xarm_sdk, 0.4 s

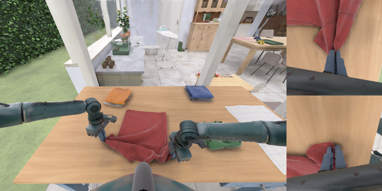R 331 -147 835, 0 9 -100, -99 -14 -1, 7. L 409 215 850, -19 -5 -98, -94 30 17, 3. Base. Head 0 39. Camera 115 0 1385, 78 0 -63, 0 -100 0
right.set_servo_cartesian([330.7, -147.1, 834.8, -179.5, 5.0, -81.7])
right.set_gripper_position(56)
left.set_servo_cartesian([408.8, 215.4, 849.8, 170.1, -6.2, -106.4])
left.set_gripper_position(22)
base.move(0.0, 0.0, 0.0)
head.move(0.1, 39.1)

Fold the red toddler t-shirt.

right.set_servo_cartesian([335.4, -147.0, 832.9, -179.5, 5.0, -81.7])
right.set_gripper_position(17)
left.set_servo_cartesian([409.0, 215.3, 849.9, 170.1, -6.2, -106.4])
left.set_gripper_position(17)
head.move(0.1, 39.2)
